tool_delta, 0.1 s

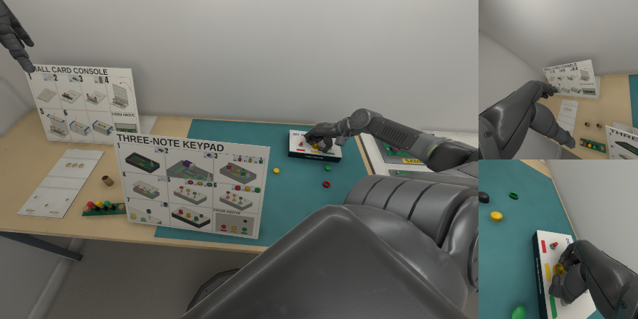R 303 609 526, 0 100 0, -70 0 71, 12, tips 17 26 106, 18 64 107, 6 43 74, -10 40 66, -21 39 60. L -400 177 387, 0 100 0, 57 0 -82, 96, tips 15 12 123, 21 -106 124, 4 -106 125, -13 -107 122, -28 -104 102. Base. Head -35 52. Camera 644, 0 79 61, 100 0 0

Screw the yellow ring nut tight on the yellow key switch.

R500499500500500528488t500508497i501493497m500500497r500500497l501500498 L500500500 B500500500
